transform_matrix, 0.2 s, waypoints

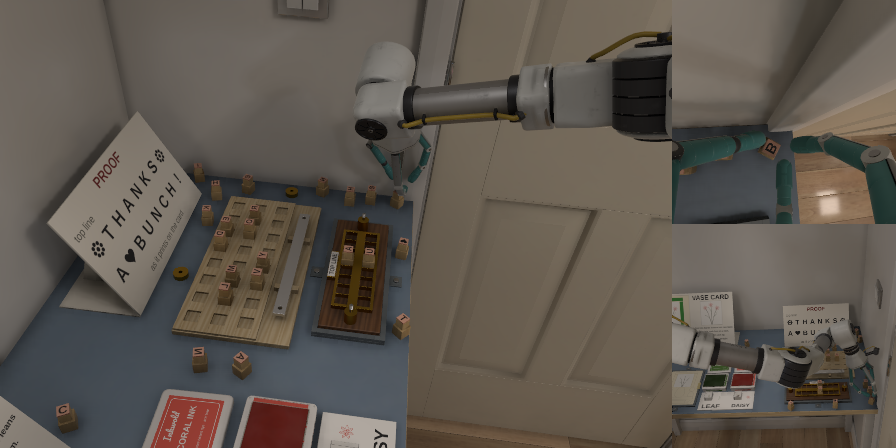R 531 -705 66, -3 -43 -90, -99 16 -4, 23, tips 0 -27 199, 12 7 200, -11 7 200. Base. Camera 234 145 691, 35 -68 -64, -87 -49 5
matrix: -0.161 -0.987 -0.030 0.531 -0.888 0.158 -0.431 -0.705 0.430 -0.043 -0.902 0.066; gripper: 0.023; thumb: 0.000 -0.027 0.199; index: 0.012 0.007 0.200; middle: -0.011 0.007 0.200
base: 0.000 0.000 0.000

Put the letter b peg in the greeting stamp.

matrix: -0.163 -0.986 -0.023 0.531 -0.888 0.157 -0.431 -0.705 0.429 -0.050 -0.902 0.050; index: 0.012 0.007 0.199
